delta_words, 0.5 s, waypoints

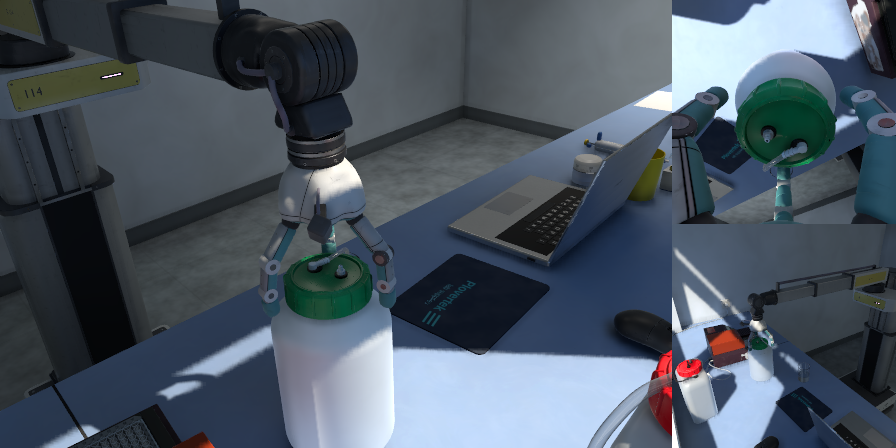R -32 368 559, 1 100 0, -87 1 48, 127, tips 0 -71 147, 62 36 147, -62 35 147. Camera 593, -3 47 88, 100 7 0

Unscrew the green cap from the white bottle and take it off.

R left 2 away 1 close 30t500514500i485492500m515491500
